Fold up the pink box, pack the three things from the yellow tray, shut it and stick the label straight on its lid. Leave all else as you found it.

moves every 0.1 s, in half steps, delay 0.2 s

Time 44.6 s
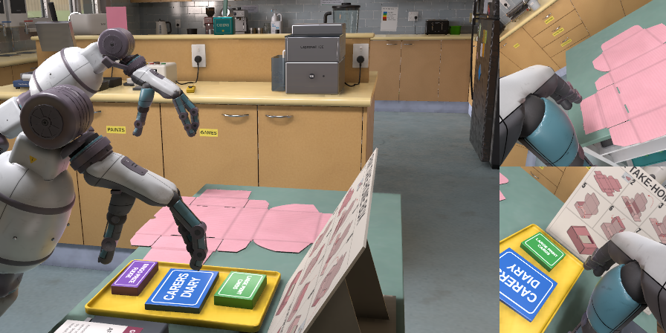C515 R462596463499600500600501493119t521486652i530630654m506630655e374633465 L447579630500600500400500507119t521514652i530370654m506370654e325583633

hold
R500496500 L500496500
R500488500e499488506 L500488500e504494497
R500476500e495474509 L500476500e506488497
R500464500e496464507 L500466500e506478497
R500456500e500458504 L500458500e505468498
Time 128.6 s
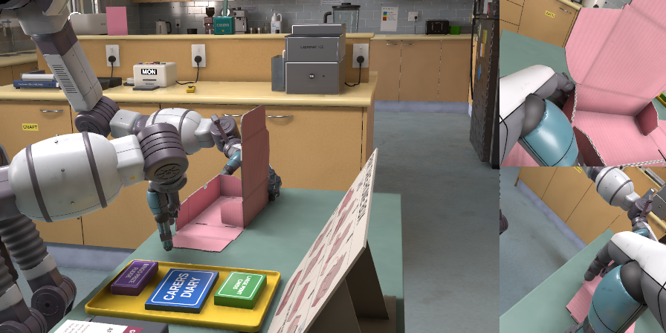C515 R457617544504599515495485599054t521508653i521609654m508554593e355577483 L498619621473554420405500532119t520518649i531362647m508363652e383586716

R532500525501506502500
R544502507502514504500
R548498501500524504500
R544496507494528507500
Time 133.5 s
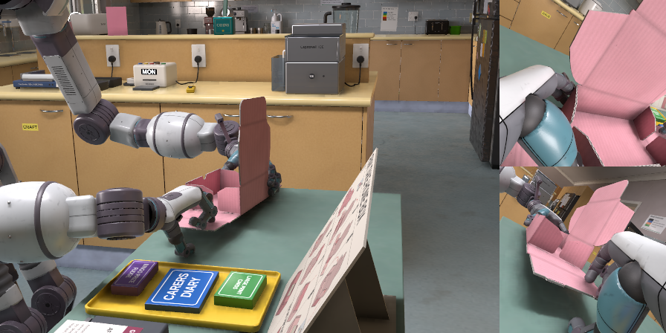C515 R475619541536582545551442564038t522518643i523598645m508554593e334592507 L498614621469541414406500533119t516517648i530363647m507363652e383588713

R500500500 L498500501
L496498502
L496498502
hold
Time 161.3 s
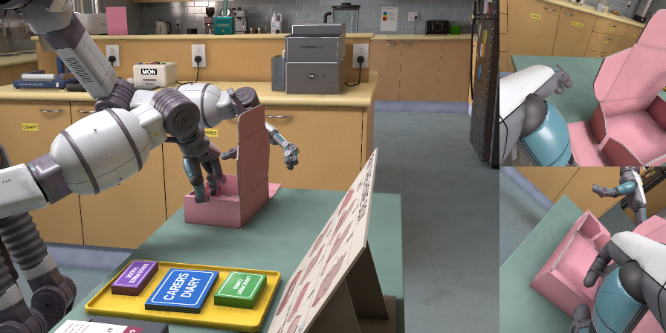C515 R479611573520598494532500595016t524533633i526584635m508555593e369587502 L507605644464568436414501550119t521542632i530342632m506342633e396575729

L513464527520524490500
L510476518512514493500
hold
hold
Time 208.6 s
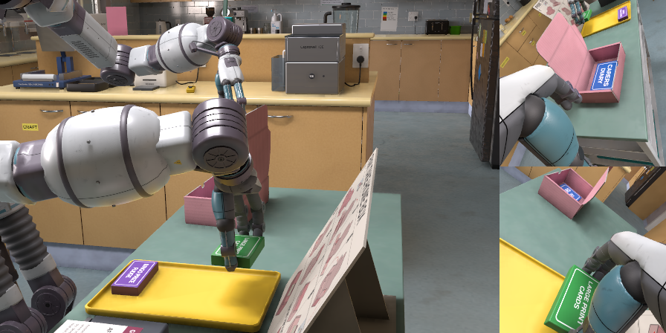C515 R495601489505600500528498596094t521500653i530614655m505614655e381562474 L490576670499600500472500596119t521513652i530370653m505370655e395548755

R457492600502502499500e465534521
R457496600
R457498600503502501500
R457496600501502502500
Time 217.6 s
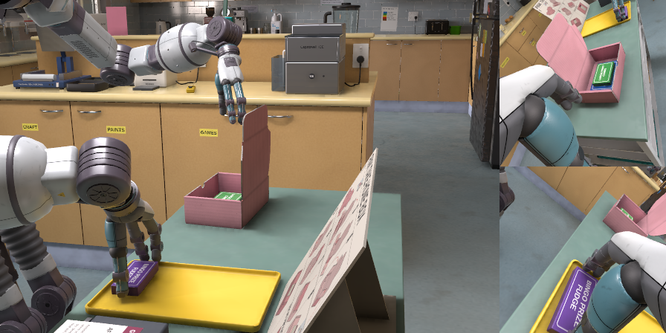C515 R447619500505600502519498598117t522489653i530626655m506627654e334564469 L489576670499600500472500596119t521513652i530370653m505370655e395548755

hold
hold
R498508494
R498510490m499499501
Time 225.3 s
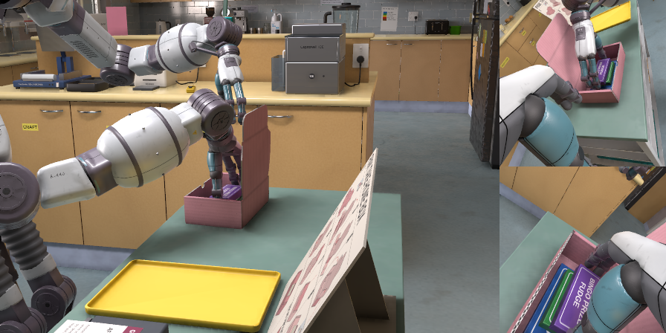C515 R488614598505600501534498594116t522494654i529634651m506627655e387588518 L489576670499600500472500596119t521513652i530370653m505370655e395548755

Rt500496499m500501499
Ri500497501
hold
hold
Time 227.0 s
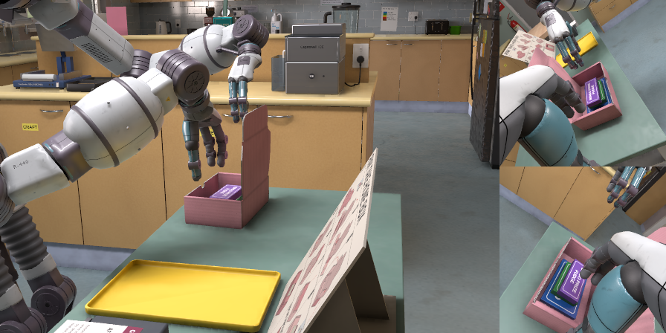C515 R476590573506600500533498594084t522502653i530606655m506607654e379581498 L499574657504600492518507598080t521493653i530395655m505391654e415553740

R511470443503466497500t500511500i500495500m500495500 L527496467496538495500t500491500i500505500m500505500
R521476463503464497500t500512500i500496500m500497500 L528496469494538496500t500498500i500503500m500505500
R526480480503464497500t500502500i500498500 L528496469494538496500t500498500
R530482488502464495500t501511499i500491499m500495499 L527496467496538495500i500502500m500502500e557468465
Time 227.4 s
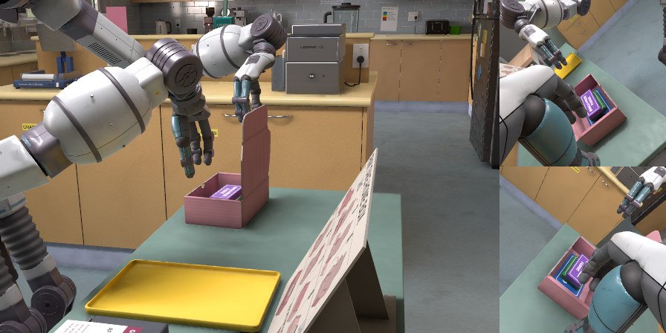C515 R473584557508600503518496598063t521513653i530597655m506595654e376574486 L505573650504599487545510588056t521480653i530404655m506404655e427553730

R531482491502464495500t500501500i500499500m500499500e554482510 L529494466496536495500t501489499i500508499m500504499e560448482
R532482493502464495500t500504500 L529492466495536493500t500499500i500501500m500501500e560440483
R533484497503464497500 L527496467494538496500t499500500i500499500e560444477
R535482496504464494500e556466500 L529494466494538496500t499504500e559442471
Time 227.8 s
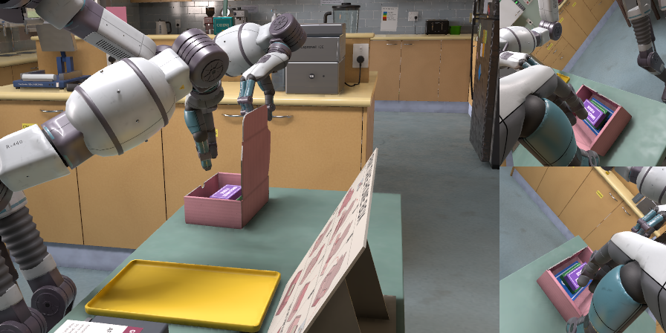C515 R479579554510599508490493599048t522522653i530590654m506591654e387569486 L511572643503598481569512572050t522477653i530408655m506407654e440547722

R535484496504464494500e555452486 L531496465495538493500e557440465
R535482496502466495500e555444481 L528494464495536493500e554440462
R533484497502466495500e555444486 L518496475497524497500e536460472
R533484495502466495500e553446491 L508498492
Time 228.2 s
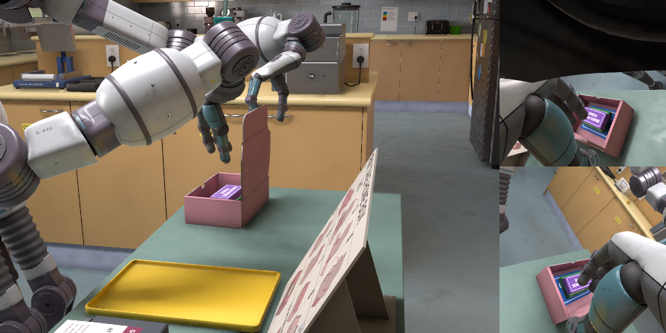C515 R486576554511598513467492594051t522522653i530593655m506593654e399563486 L516571636500597477585512552050t521477653i530407655m506407654e452535716

R523488497503476497500e536462493 L501500502
hold
hold
hold
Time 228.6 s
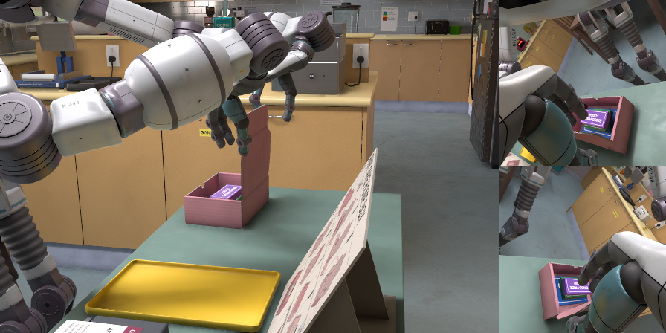C515 R493573553511598518443491582051t522522653i530593655m506593654e409552484 L520570632499597475592511539050t521477653i530407655m506407654e457529712

hold
hold
hold
R501502502 L501500502
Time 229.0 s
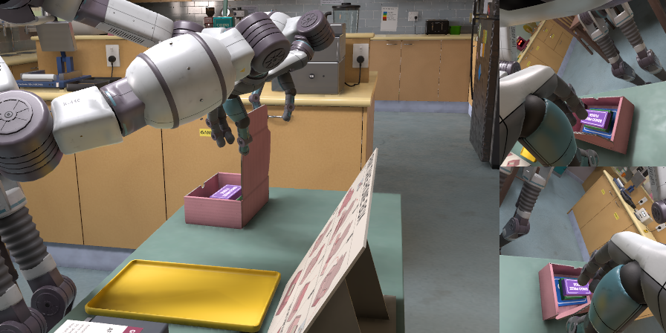C515 R493573553511598519443491581051t522522653i530593655m506593654e409552483 L520570632499597475591511539050t521477653i530407655m506407654e457530712

hold
hold
hold
R505514517499498498500 L493516483
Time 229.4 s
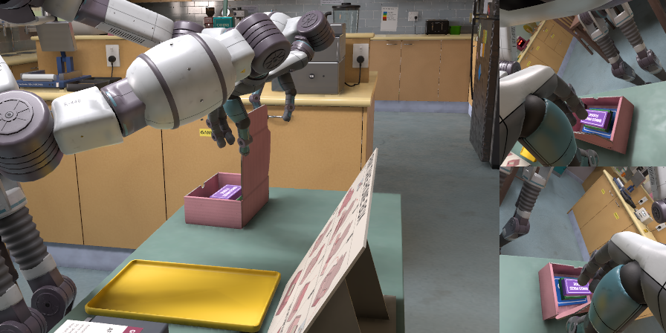C515 R493573553511598519443491581051t522522653i530593655m506593654e409552484 L520570632499597475591511539050t521477653i530407655m506407654e457530712

R510530535 L485532465500502500500
R511540543498498501500 L481542456
R515536541498498501500 L484538457
R513536542500496500500 L482536458
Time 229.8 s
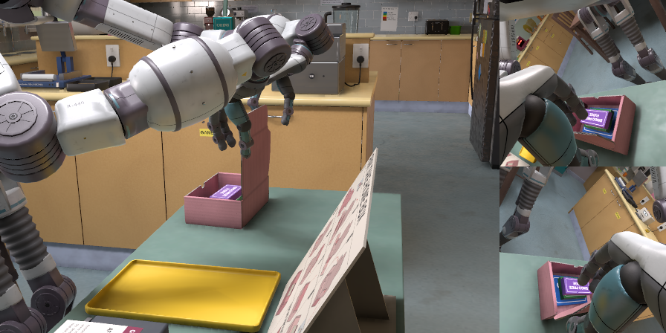C515 R494576557511598518442492581051t522522653i530593655m506593654e410553486 L518574628499597475592511538050t521477653i530407655m506407654e457532711

R510534539500498500500 L481536460498498501500
R503520523504510498500 L488520477496488500500
R497504508507522497500 L493504494492480501500
R491498499509528496500 L494496502491474504500e476510536
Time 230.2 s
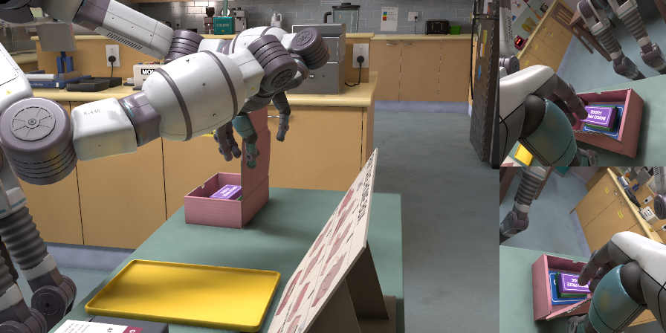C515 R497584565510598518440492580051t522522653i530593655m506593654e414556493 L515582619498597475592511539050t521477653i530407655m506407654e456537706

R491498499509530496500 L494498502491472504500
R493498499509528496500 L495498504490474502500
R494498500511528495500 L494500502490474502500
R494498500511528495500 L494498502491472504500
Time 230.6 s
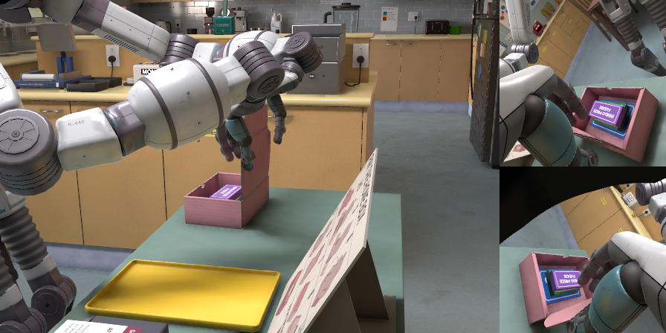C515 R496585566516597520456488589051t522522653i530593655m506593654e406561490 L514582618502595470583515553050t521477653i530407655m506407654e452539712

R491500499509528496500 L493498503491474504500
R492498501509528496500t500501500 L490496502490474502500
R491498504509528496500 L490496502490474502500t500498500i500502500m500502500
R491498504511528495500 L490498502491474504500t501496500i500503500
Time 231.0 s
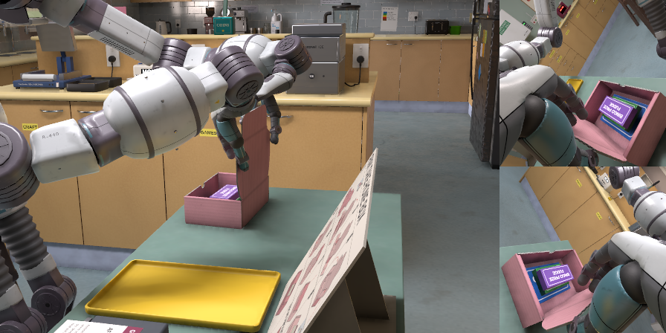C515 R495584567523595523475483595051t521522653i530593655m506593654e396565487 L512582618506593465571521568050t521477653i530407655m506407655e445543720

R491498504511528495500i500498500m499499500 L490498502491474504500t501489499i500506499m500503499e462508538
R491498504509528496500t501503500 L487498501490472502500t502483497i500509498m500505498e460508539
R489498505509528496500t502509499i500494499m500497499 L490498502490474502500e460508534
R488500507511528495500t502516498i500491499m500496499 L492500501492484501500t503489498m500505499
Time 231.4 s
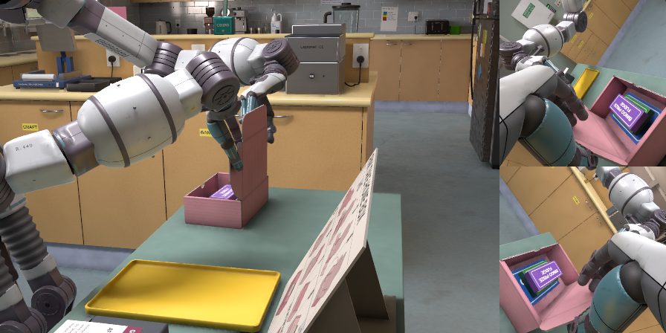C515 R494584567530593524493477597051t520522653i530593655m506594654e386570485 L511581619511592461558526577049t520477653i530409655m506407655e437546727

R490500508509528496500t502517497i500492498m500496499 L497500499498494501500t502492499i500502500m500505499
R491506510503520501500t502516497i500493499m500494499 L494504496504496500500t502491499i500503500m500505500
R491510510493510505500t502513498i500494499m500494499 L490510496509496501500t502490499
R492510512490506508500m500495500 L485512495513494499500t502488498i500505500m500505500
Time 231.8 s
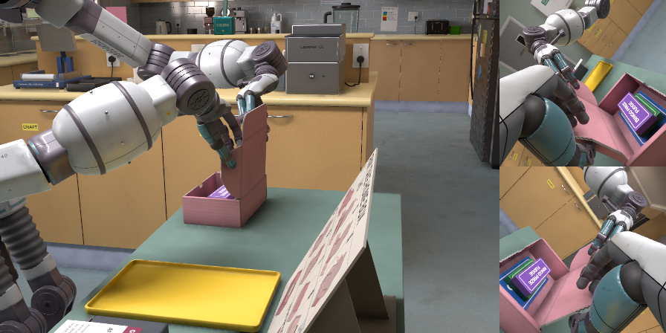C515 R492583569537590522514470594037t521530652i530584653m506591654e375574486 L509581619516590459546531584033t521468652i530418653m506411653e432547732

R491510515489508509500t501510499i500496500m500495500 L485510495515492500500t501488497i500505499m500505499
R494510516489512511500t501509498i500496500m500496500 L484510494516490502500i500505499m500505499
R495508515490514513500t501509498i500496499m500495499 L485508491516486502500t501491498i500504499m500504499
R498506516490516513500t501508498i500496499m500496499 L489506489515482505500m500503500
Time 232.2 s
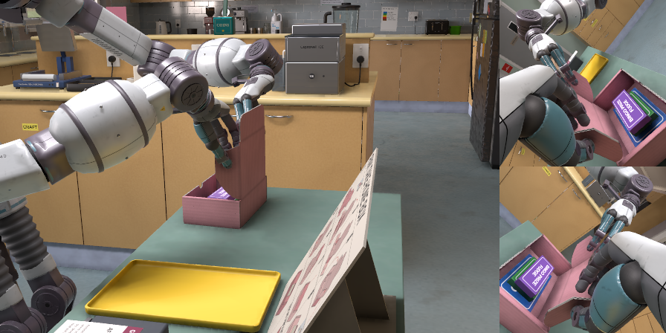C515 R490585570535592516521476595024t522538651i530579652m506585653e376574486 L507583619517592466542524587023t522462651i530422653m506416653e432545733

R502504514494520511500t501507499i500496500m500496500 L491504489511480506500i500502500
R503504512498522510500 L494504490509478505500t502493499i500502500m500502500
R502504510498524510500t501506499i500497500m500498501 L494504490507476506500i500503500m500502500
R502502510499524507500t502507498i500497499m500497500 L495502489504476505500t502493499m500503500
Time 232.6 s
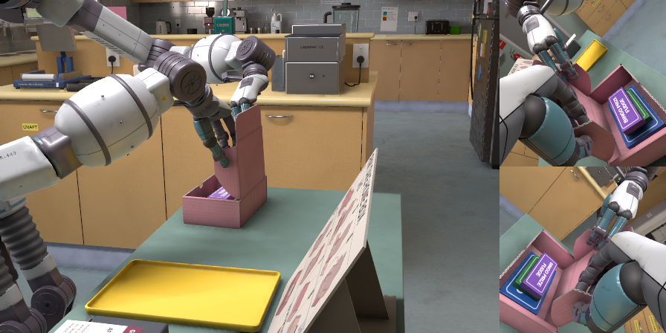C515 R489586573527596505536485592012t521544650i530574652m506579652e379575489 L505584618518596479529515594012t521456650i529426652m506422652e432543734

R505502511500524504500t502507498i500497499m500496499 L496500491502476506500t501493499i500503500m500503500
R506502510502524504500t502507499i500497500m500497500 L496500491500476504500i500503500m500503500
R506502510503526501500t501506499 L497502488497476503500t501494498m500503500e492500508
R507502512504526500500t501506499i500498500m500499501 L496502486496476502500t502493498i500503499m500503500
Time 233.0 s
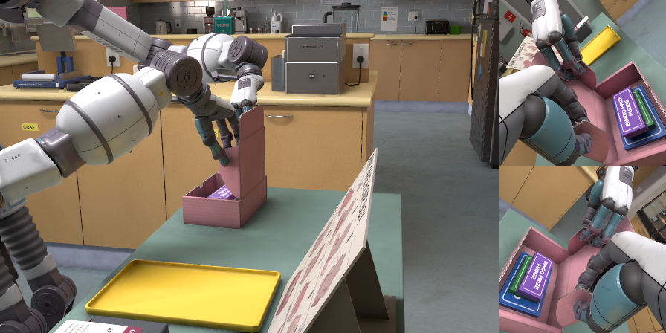C515 R489586574523597501550487585006t521547650i530570652m506576653e379578493 L504585616517597485514512598007t522453650i529429652m506424652e431543735

R507502512504524498500t502507498i499496499m499498500 L498502486496476502500t502492498i500504499
R509502511504524498500t502508498i499495499m499498500 L498502486496476502500m500502500
R508502510504524498500t503508498 L498500486496478502500i500504499
R507502506502516499500i500495498m500499500 L498500490496486502500t503491498i500505499m500501500
